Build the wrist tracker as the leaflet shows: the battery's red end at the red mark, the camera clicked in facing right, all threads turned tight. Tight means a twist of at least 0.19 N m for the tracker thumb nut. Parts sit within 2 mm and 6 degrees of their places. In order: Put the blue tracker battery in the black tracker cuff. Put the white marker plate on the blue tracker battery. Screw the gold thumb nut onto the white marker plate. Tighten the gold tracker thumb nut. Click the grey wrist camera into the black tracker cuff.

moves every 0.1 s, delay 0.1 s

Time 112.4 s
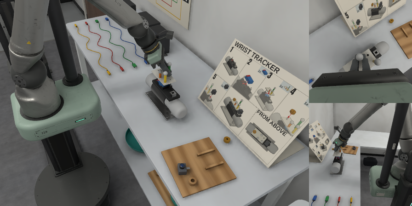C543 R514658461551586498495500400009e423549432

hold
hold
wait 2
R501502500
R501504499e504502497
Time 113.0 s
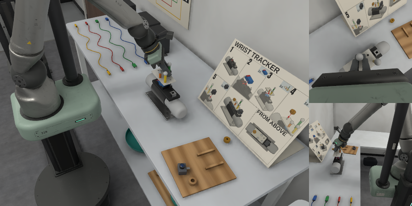C543 R514659461551586498495500400009e423549432

R500505500
R500505500
R500504500
R500505500
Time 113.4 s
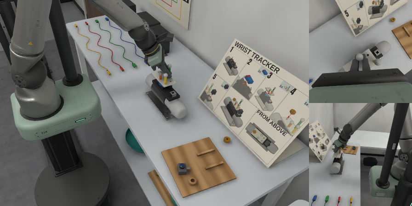C543 R514661461551586498495500400009e425550432

R499505500
R500505500
R500505499
R500505500
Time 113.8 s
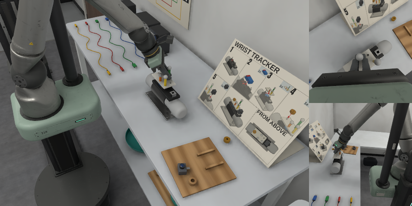C543 R514663461551586498495500400009e426550432

R499505500
R500504500
R500502500
R500501500
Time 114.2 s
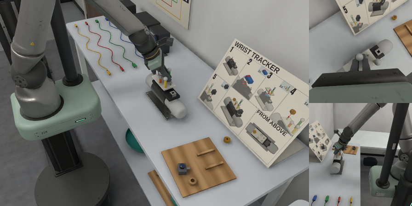C543 R514665461551586498495500400009e427551433

hold
hold
R500501500500499500519
hold
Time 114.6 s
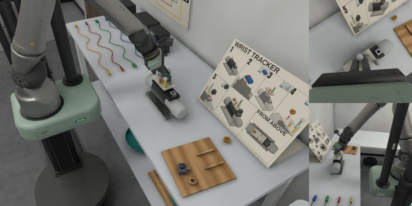C543 R514665461551586498496500400010e427551433

R500500500500500500500
hold
R499498500
R498496500
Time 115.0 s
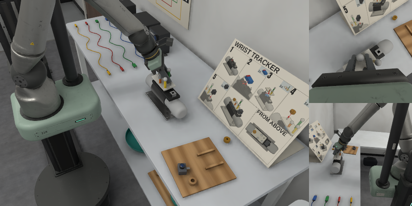C543 R514665461551586498496500400028e427551433

R495492500
R492487500
R489482501
R487479501
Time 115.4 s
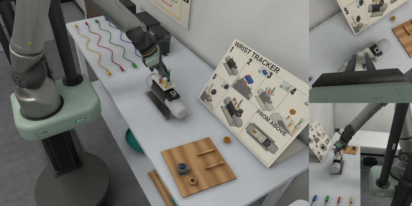C543 R511661461552586498496500400028e423549432

R488477499
R490477496499499500500
R497481491498496501500
R508487483496492501500
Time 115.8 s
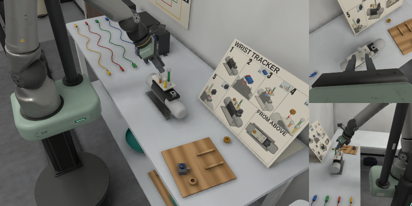C543 R506650460551586498499499400028e410545433

R521496474493487502500
R532506467490483503500
R539514464489479503500
R541518464488476504500
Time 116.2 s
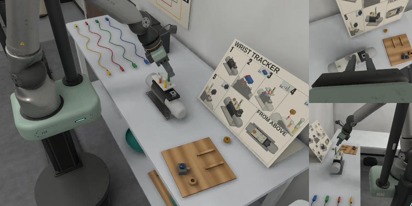C543 R519651446548588499524486404028e420549422

R541521464487474506508e544531455
R541524465486473508500e545538453
R540525465487472509508e544544457
R539525467489470510500
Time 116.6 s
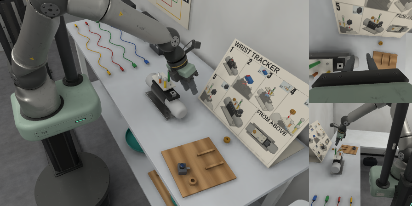C543 R537661431538593499562474426043e440565402

R539528467490470512500
R539529468491471513500
R538530470493472513500
R536533471495474513500
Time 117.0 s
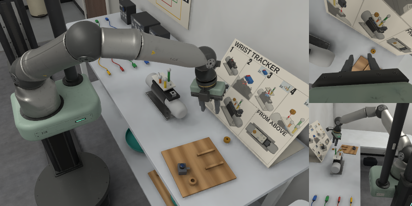C543 R554674416519598500591483463043e459591394

R532534474496477512500
R527532479498481510500
R519526485499487507500
R512519491499492504500
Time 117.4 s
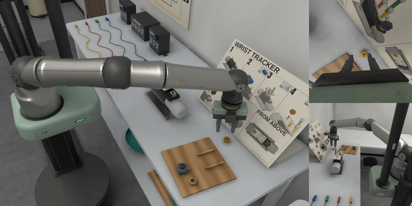C543 R565688406502600501600498491043e474617402

R506510496499495502500
R503503499
hold
hold
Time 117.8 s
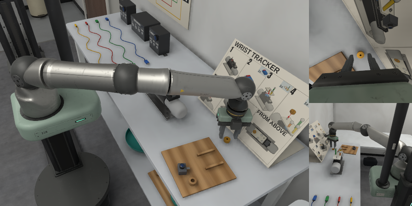C543 R567691405500600500600500495043e477623406

hold
hold
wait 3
R500503501
R500507500
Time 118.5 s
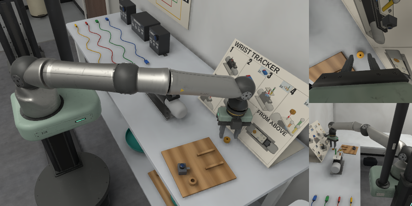C543 R567691405500600500600500495043e477623406

R500510500
R500511500500501500500
R499510500
R499508500
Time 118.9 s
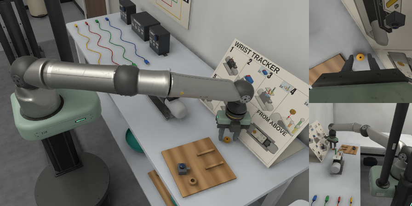C543 R567695405500600500600500494043e477624406

hold
hold
R501500500499500500460
R501500500499500500460
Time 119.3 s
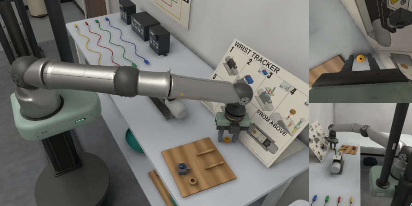C543 R567696405500600499600500494026e477625406

R500500500500500500474
hold
hold
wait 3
R500497500
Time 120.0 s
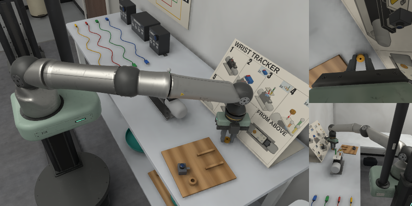C543 R567696405500600499600500494024e477625406

R500492500500499500500
R499482501500498500500
R498472502500496500500
R495461505500492500500
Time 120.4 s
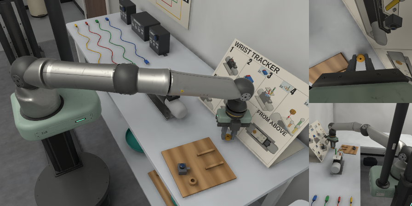C543 R566689406500600499600500498024e476620406

R491454509500489500500
R486451514500486500500e487465490
R482452518500484500500
R478455523500481501500
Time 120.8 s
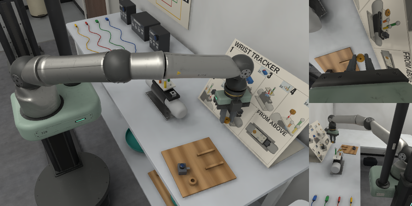C543 R561668411501600499598499518024e470605402

R474459527500480501500
R470465531501479500500
R467469533501478500500
R466473535500477501500e480473495
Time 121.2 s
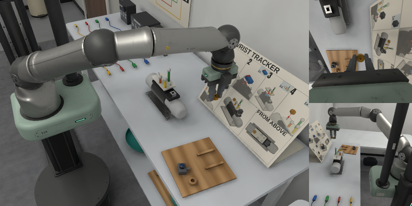C543 R548652424501600499587499549024e461588399

R465477537500476501500
R463483538500476501500
R462487539500477501500
R462491540500477501500
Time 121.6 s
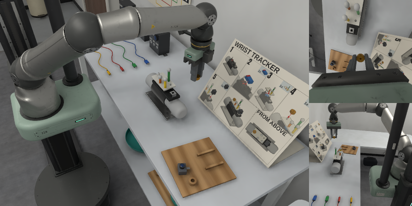C543 R532644441501600499565500576024e452578399

R462495540501478501500e488488500
R462502540501479501500e491492500
R462509539500480500500e495494502
R465517537500482500500
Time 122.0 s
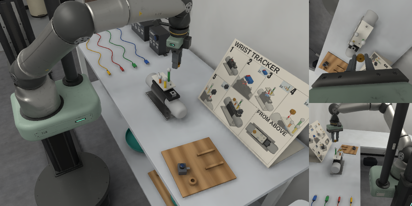C543 R517644456501600499540501592024e448574399

R469525532501484501500
R476530525501486501500
R482530519500489500500
R490524511500493500500
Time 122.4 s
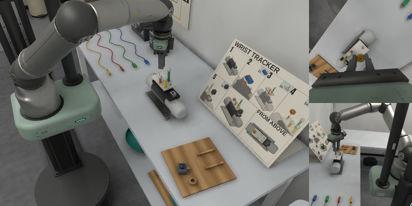C543 R505655469501600499517501598024e449574400

R495516505500496500500
R498508501
hold
hold
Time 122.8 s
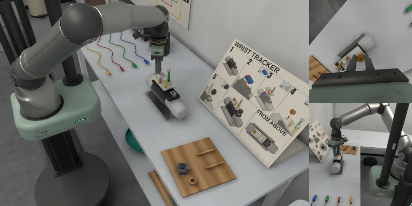C543 R503661471501600499512501599024e452576401

R501499500
hold
R500501500
R500502500
R501504500
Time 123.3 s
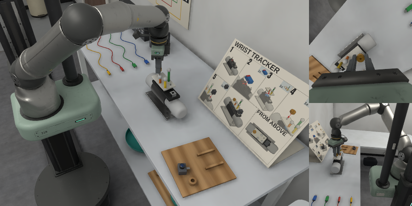C543 R503661471501600499512501599024e452576401

R501504500501500500500
R500505500
R500505500
R500505500
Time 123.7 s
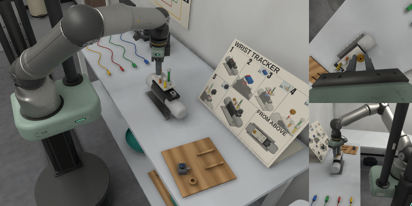C543 R503663471501600500512500599024e453577401

R500504500
R500504500
R500503500
hold
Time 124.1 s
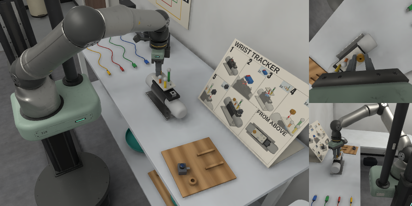C543 R503665471501600500512500599024e453578401

hold
R501501500500513501500
R501501500500529501500
R501501500500541500500e494488511
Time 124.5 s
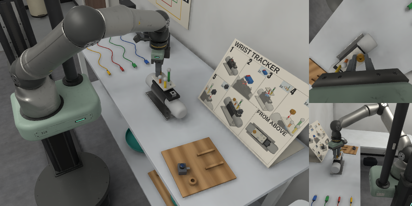C543 R503665471500600500526500597024e453576403

R500501500500550500500
R500501500500554500500
R500501500499554500500
R500501500499554500500
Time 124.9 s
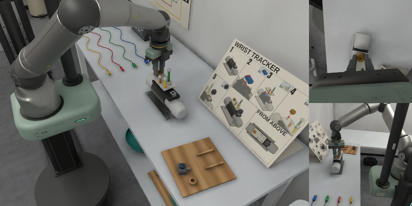C543 R503665471500600500585500552023e448569410

R500501500500554500500e492487517
R500501500500554500500
R500501500499554500500
R500501500499554500500
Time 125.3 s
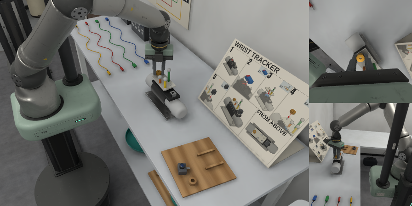C543 R503665471500600500599500483023e445564416

R500501500500553500500
R500501500500554500500
R500501500500552500500
R500501500500539500500
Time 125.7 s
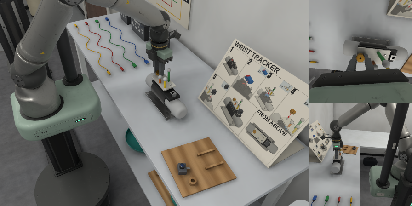C543 R503665471500600500546500411023e441559426

R500501500500525500500
R500501500500519500500
R500501500500518500500e500500502
R500501500500517500500
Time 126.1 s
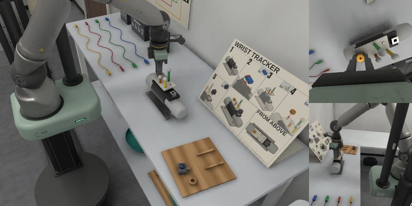C543 R503665471500600500508500400023e440558429

R500501500500520500500
R500501500499533500500
R501501500499546500500
R501501500500553500500
